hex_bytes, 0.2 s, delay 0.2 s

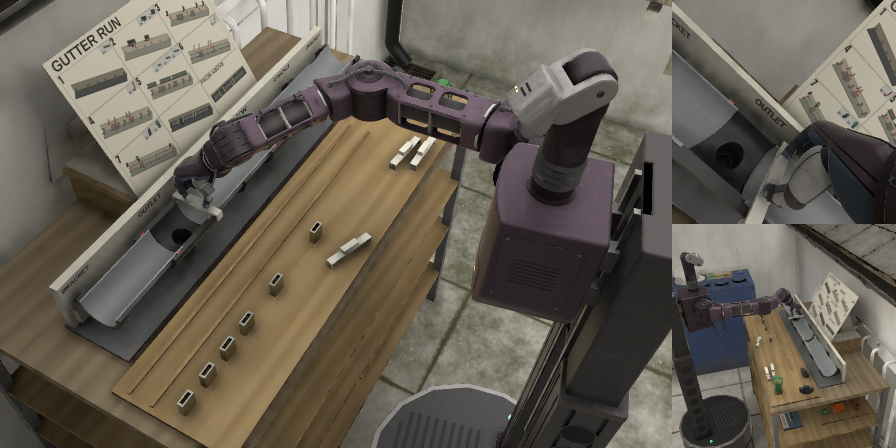R -255 1003 934, -1 100 1, -88 -1 47, 22, tips 13 14 104, 12 61 105, 5 38 53, -9 36 47, -18 35 43. Base. Camera 1116, 1 75 66, 100 -2 0

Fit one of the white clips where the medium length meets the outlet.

8007F982681A7ED800E7E800800800800800800800800800800800800800800800800800800
